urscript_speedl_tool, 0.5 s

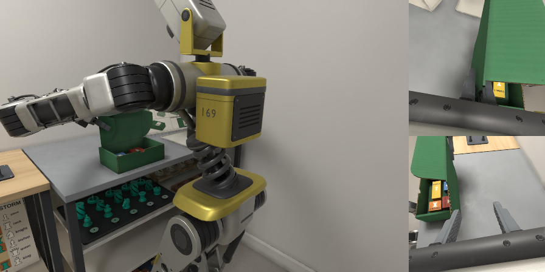R -277 188 1190, -60 65 -47, -72 -18 67, 59. L -409 263 958, 55 64 54, 72 -4 -69, 7. Base. Camera 1217, 1 29 96, 100 -3 0

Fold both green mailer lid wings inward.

speedl(in_tool([-0.062, -0.057, 0.121, 0.09, 0.03, 0.11]), a=5) # right
rq_move(117) # right
speedl(in_tool([0.000, 0.000, 0.000, 0.00, 0.00, 0.00]), a=5) # left
rq_move(254) # left
set_base([0.000, 0.000, 0.000])
